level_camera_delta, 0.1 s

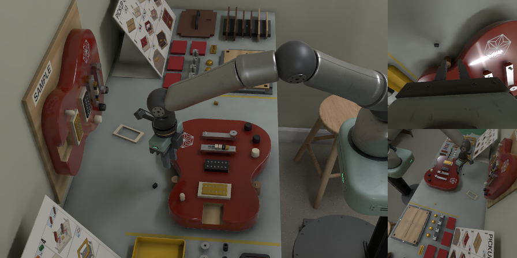R -92 1118 997, 5 100 -2, 48 -1 88, 26. Base. Camera 1207, -1 70 71, 100 2 0

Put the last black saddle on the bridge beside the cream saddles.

R464517483502512504500 B500500500
